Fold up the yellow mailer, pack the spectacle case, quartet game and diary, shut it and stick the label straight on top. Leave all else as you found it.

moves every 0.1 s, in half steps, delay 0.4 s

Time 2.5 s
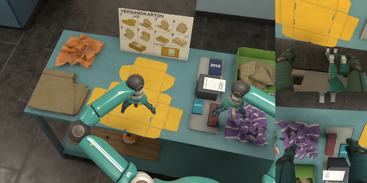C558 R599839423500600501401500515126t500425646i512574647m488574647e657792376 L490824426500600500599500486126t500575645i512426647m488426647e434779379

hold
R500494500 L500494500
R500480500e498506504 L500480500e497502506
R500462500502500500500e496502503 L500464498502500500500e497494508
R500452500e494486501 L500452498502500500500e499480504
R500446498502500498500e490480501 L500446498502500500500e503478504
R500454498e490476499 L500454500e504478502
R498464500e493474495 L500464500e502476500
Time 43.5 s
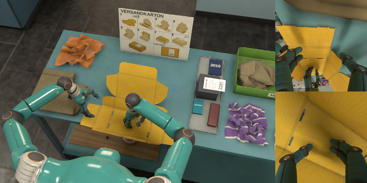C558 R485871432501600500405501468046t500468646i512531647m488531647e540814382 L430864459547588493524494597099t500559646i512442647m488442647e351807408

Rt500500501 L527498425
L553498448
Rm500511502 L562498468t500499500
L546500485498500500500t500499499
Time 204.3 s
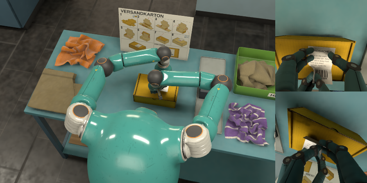C558 R517851472509594534404517478000t500495645i512502646m488505646e585792436 L524853488500600501597501477036t500526645i512473646m488474646e451796470

Rt500509495i500492496m500494497 Lt500492498i500507499m500507499
Lt500487497i500511499m500511498
Rt500507497i500494497m500496498 Lt500486496i500512498m500512498
R502496504t500502499i500498499m500498499 Li500510499
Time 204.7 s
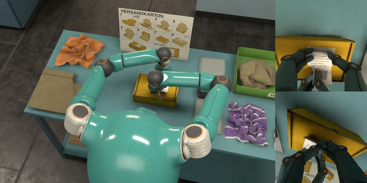C558 R516851471509594534404517478000t500495645i512502646m488504646e585792436 L524854488500600502597501477036t500526645i512472646m488473646e451796470

R502494504t500499500i500501500m500501500 Lt500499500m500504500
Rt500498500i500502500m500502500 Lt500506503i500503502m500500502
R499492503t500497500i500504500m500503500 Lt500508503i500501502m500498502
R499492503t500496500i500505500m500504500 Lt500510504i500500503m500497503
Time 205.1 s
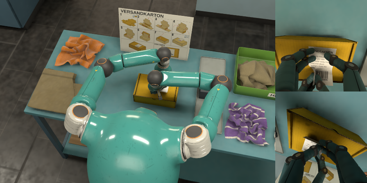C558 R516851471509594534404517478000t500494645i512502646m488504646e585793436 L523854488498600502598502478019t500514641i512476643m488480644e451796470

R498490501t500490500i500514499m500509500 Lt500510504i500500503m500496503
R496486497t500492501i500516500m500509501 Lt500510503i500500502
R489480492i500517500 Lt500509503i500500502m500496502
R482474486i500515500 Lt500509503i500500502
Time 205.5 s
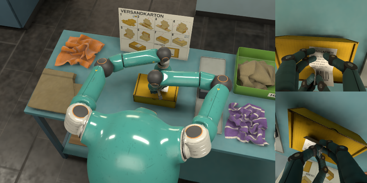C558 R517850472509594534404517478000t500492645i512503647m488507646e585792436 L523854488498600502598503478018t500514641i512477644m488480644e451796470

R481472483501498502500i500513499
R482472480i500511499 Lt500508503i500499502
R482472477 L500534504499500498500t500508503
R482472476i500507499 Lm500497503
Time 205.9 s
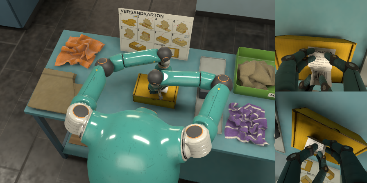C558 R517849471510594534404518479014t500483646i512514647m488515647e585792436 L523854488498600502597502478024t500518642i512476645m488478645e452796470

R485476478
R490482485i500502499 L498534501
Ri500500498 Lt500506502
Ri500499498
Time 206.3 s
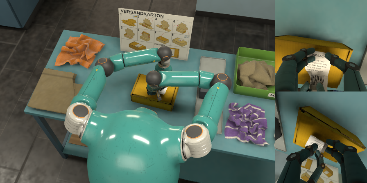C558 R515846468510593535404518479018t500483646i512521647m488516647e584790437 L524853488498600501597502478025t500519643i512476646m488478643e452796470

Ri500495500
Ri500495501
Ri500495501
R504502505
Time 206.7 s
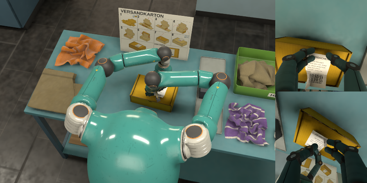C558 R513843465509593535404517478019t500483646i512522646m488516647e583789437 L524854488499600501597501478028t500521643i512476645m488476645e452796470

R506504508
hold
hold
hold
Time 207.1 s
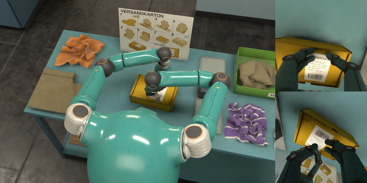C558 R513843464509593535404517478016t500483646i512517647m488516647e583789437 L524854488499600502597501478028t500521643i512476645m488476645e452796470

R521482497t500494500i500506500m500506500e518478491
R543462488500498500500t500493500i500507500m500507500 L500526500
R559458485499488498500 L500512500
R569466482496476497500 L501496497
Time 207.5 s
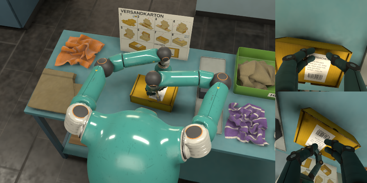C558 R514843465509593535404517478016t500483646i512516647m488516647e584789437 L524854488499600502597501478028t500521643i512476645m488476645e452796470

R574478484496460495500 L505486482497506499500
R576490483495444494500 L509480467499510498500
R578500482494438492500 L510488455500514500500t500502501i500499500m500499500
R577502485494440492500 L511500453498516501500
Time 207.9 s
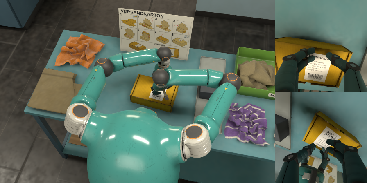C558 R524836462507594535406518472028t500477646i512522647m488522647e592784433 L524854488499600502597502478029t500523644i512476646m488476646e452796470

R548502493496462495500 L507506472t500501500
R514504498 L501506493
R498504501499498498500
L500504500500500500500
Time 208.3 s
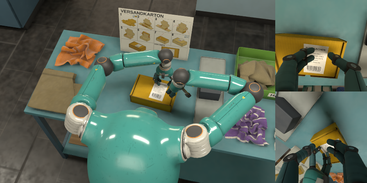C558 R541833458498595532426521436030t500476646i512523647m488523647e610779416 L525850480499600502595501469035t500527645i512475647m488474647e452795470

hold
R502500499500500500500 L500500500
R524500495499482498500 L499508498
R556502487496456495500 L501518497
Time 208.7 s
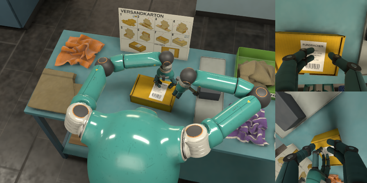C558 R545833458497595531435521427030t500476646i512523647m488523647e615777409 L526851478499600501594501467036t500527645i512474647m488474647e452795470

R566504484495450494500 L502526495498502501500
R552502488496460495500 L501524497
R529502495496476497500
R511502499 L498510501
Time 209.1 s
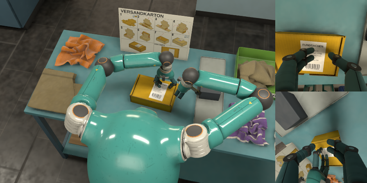C558 R548833457495595530443522421030t500476646i512523647m488523647e617776406 L526852478499600501594501467036t500527645i512474647m488474647e452795470

R503502501500498500500 L500500500
L498488501i500500501
L484482494
L466484485
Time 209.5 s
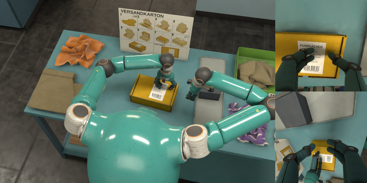C558 R558833455491596525465521409030t500476646i512523647m488523647e622773394 L526854477499600501594501466036t500527645i512474646m488474646e453797469

L461496483
L467506487
L480516492
L494522496
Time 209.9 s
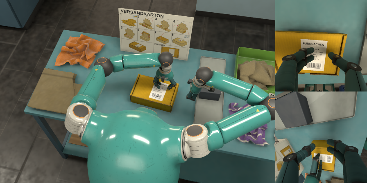C558 R558833455490596526466521408030t500476646i512523647m488523647e623773394 L524851476499600501594501466036t500527645i512474647m488474646e451796470

L500522500
L500518500
L500510500
L500504500
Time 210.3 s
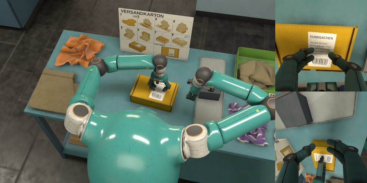C558 R558833455490596526466521409030t500476646i512523647m488523647e623773394 L518853474499600501594501466036t500527645i512474647m488474646e444797471

L499492498
L497482493
L491480476
L485488454
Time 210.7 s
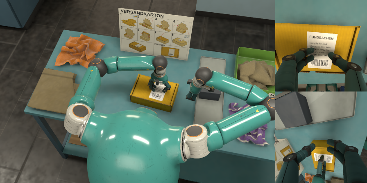C558 R558833454491596526466521408030t500476646i512523647m488523647e622773394 L518854474499600501594501466036t500527645i512474646m488474646e444798471

L484502457
L490512474
L497520488
L501524497
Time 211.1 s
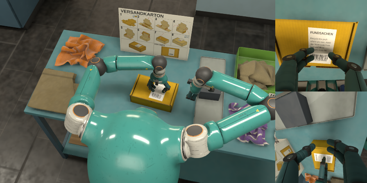C558 R558833455491596526466521409030t500476646i512523647m488523647e623773394 L517851470499600501594501466036t500527645i512474647m488474646e443797471

L500520500
L500512500
L500506500
L500494500
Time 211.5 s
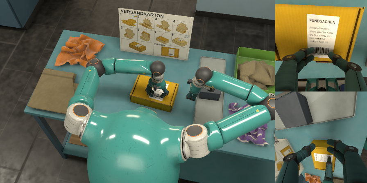C558 R558833455490596526465521409030t500476646i512523647m488523647e623773394 L515853465499600501594501466036t500527645i512474647m488474646e441798471

L504484500
L513478500
L527484500
L536494501
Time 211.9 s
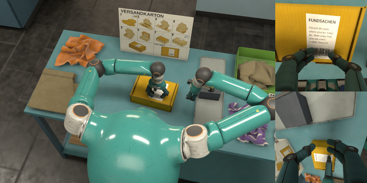C558 R558834455490596525465521408030t500476646i512523647m488523647e622773394 L515854465499600501594501466036t500527645i512474646m488474646e441799471

L529508501
L513516500
L502522499
L500524500
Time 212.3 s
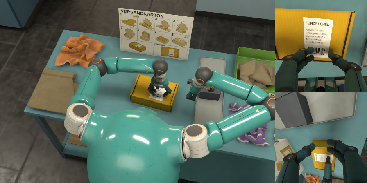C558 R558833455491596526466521409030t500476646i512523647m488523647e623773394 L519850465499600501594501466036t500527645i512474647m488474646e444797471

hold
L500506500
L500488500
L500464500
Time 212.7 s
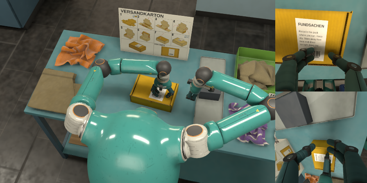C558 R558833455491596526466521408030t500476646i512523647m488523647e623773394 L522854465499600501594501466036t500527645i512474647m488474646e448798470

L487450506e489482505
L471452514
L447464528
L422470542
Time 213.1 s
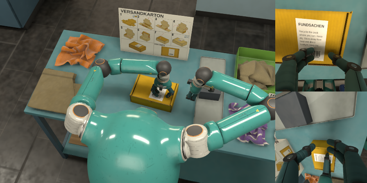C558 R558834455490596525465521408030t500476646i512523647m488523647e623773394 L522852465499600501594501466036t500527645i512474647m488474646e448798470

L411476545
L405476548
R500500500 L407476547
L409478546
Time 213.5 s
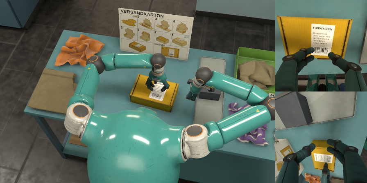C558 R558833455490596526466521408030t500476646i512523647m488523647e623773394 L513842470499600501594501466036t500527645i512474647m488474646e442794472

L416478543
L427482537
L452488525
L483496510
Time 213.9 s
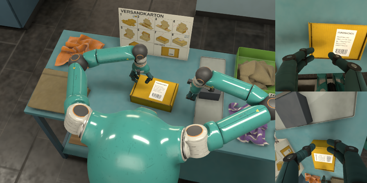C558 R558833455490596526465521409030t500476646i512523647m488523647e623773394 L492837480499600501594501466036t500527645i512474647m488474646e422790473

hold
L502500499
hold
hold
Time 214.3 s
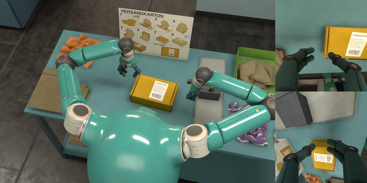C558 R558833455490596526465521408030t500476646i512523647m488523647e623773394 L479833487499600500594501466036t500527645i512474647m488474646e408787470

hold
R496498497
hold
hold
R499500498
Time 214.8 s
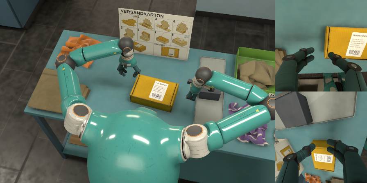C558 R558833455491596526465521408030t500476646i512523647m488523647e622773394 L479833487499600500594501466036t500527645i512474647m488474646e408786470

hold
hold
hold
hold
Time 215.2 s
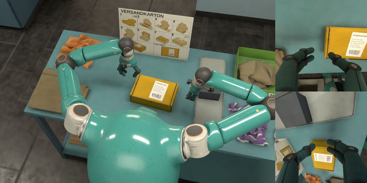C558 R557833454491596526465521408030t500476646i512523647m488523647e622773394 L479833487499600500594501466036t500527645i512474647m488474646e408786470

hold
hold
hold
hold
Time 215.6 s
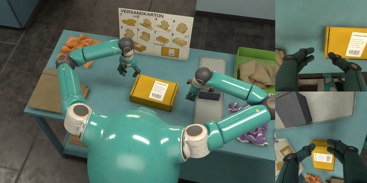C558 R557833454490596526466521408030t500476646i512523647m488523647e622773394 L479833487499600500594501466036t500527645i512474647m488474646e408786470

hold
hold
hold
hold
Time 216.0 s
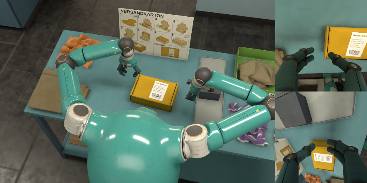C558 R557833454490596526465521408030t500476646i512523647m488523647e622773394 L479833487499600500594501466036t500527645i512474647m488474646e408786470

done
